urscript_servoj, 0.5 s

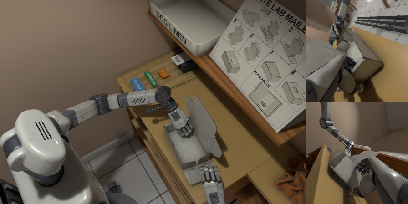R joints 1 45 -10 95 141 -50 -112, 516 -226 851, 56 64 -52, 8 59 81, 60, tips 15 10 124, 21 86 126, 4 84 125, -13 84 121, -28 86 109. L joints 52 22 -51 80 77 -71 -74, 602 33 820, 34 -8 -94, 28 96 2, 46, tips 15 -16 124, 21 -77 125, 4 -77 125, -13 -78 122, -28 -80 109. Torso joints 639. Base. Camera 189 -404 1894, 30 50 -81, 79 -60 -8
servoj([0.0230, 0.7895, -0.1728, 1.6621, 2.4673, -0.8655, -1.9550]) # right
rq_move(96) # right
set_thumb([0.015, 0.010, 0.124]) # right
set_index([0.021, 0.086, 0.126]) # right
set_middle([0.004, 0.084, 0.125]) # right
set_ring([-0.013, 0.084, 0.121]) # right
set_little([-0.028, 0.086, 0.109]) # right
servoj([0.9132, 0.3866, -0.8863, 1.3926, 1.3455, -1.2474, -1.2850]) # left
rq_move(133) # left
set_thumb([0.015, -0.016, 0.124]) # left
set_index([0.021, -0.077, 0.125]) # left
set_middle([0.004, -0.077, 0.125]) # left
set_ring([-0.013, -0.078, 0.122]) # left
set_little([-0.028, -0.080, 0.109]) # left
set_torso([0.639])
set_base([0.000, 0.000, 0.0000])

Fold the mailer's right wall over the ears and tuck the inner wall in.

servoj([0.0871, 0.6111, -0.1208, 1.4865, 2.4853, -1.0653, -1.9765]) # right
rq_move(119) # right
set_thumb([0.016, 0.018, 0.124]) # right
set_index([0.021, 0.082, 0.126]) # right
set_middle([0.004, 0.082, 0.125]) # right
set_ring([-0.013, 0.083, 0.121]) # right
set_little([-0.027, 0.086, 0.109]) # right
servoj([0.9095, 0.3856, -0.8941, 1.3807, 1.3361, -1.2457, -1.2943]) # left
rq_move(135) # left
set_index([0.022, -0.076, 0.126]) # left
set_base([0.000, 0.000, 0.0001])
